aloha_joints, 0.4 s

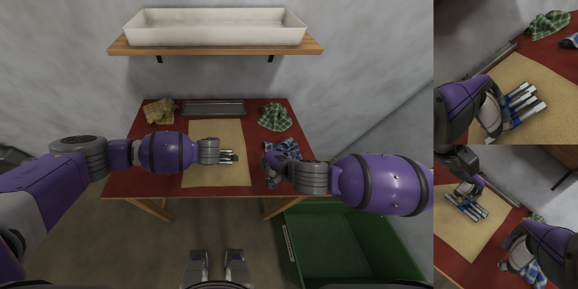R joints 65 66 -97 134 10 -64 84, 333 -185 63, 0 0 -100, 99 10 0, 24, tips 15 27 125, 21 66 125, 4 66 125, -13 66 121. L joints 67 25 -94 102 17 -76 89, 429 7 20, 0 0 -100, -100 3 0, 2, tips 18 -34 106, 18 -57 108, 7 -45 64, -10 -42 58. Torso joints 522. Base. Head 0 54. Camera 98 0 568, 58 0 -81, 0 -100 0
[1.169, 0.436, -1.649, 1.781, 0.294, -1.318, 1.551, 0.02, 0.018, -0.034, 0.106, 0.018, -0.057, 0.108, 0.007, -0.045, 0.064, -0.010, -0.042, 0.058, 1.131, 1.156, -1.697, 2.337, 0.180, -1.111, 1.474, 0.25, 0.015, 0.027, 0.125, 0.021, 0.066, 0.125, 0.004, 0.066, 0.125, -0.013, 0.066, 0.121, 0.522, 0.000, 0.000, 0.000, -0.001, 0.949]

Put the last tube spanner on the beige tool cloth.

[1.163, 0.430, -1.649, 1.768, 0.288, -1.310, 1.553, 0.00, 0.019, -0.034, 0.106, 0.018, -0.056, 0.108, 0.007, -0.045, 0.064, -0.010, -0.041, 0.058, 1.131, 1.156, -1.697, 2.337, 0.179, -1.110, 1.474, 0.25, 0.014, 0.027, 0.125, 0.021, 0.066, 0.125, 0.004, 0.067, 0.126, -0.013, 0.066, 0.121, 0.522, 0.000, 0.000, 0.000, -0.002, 0.947]
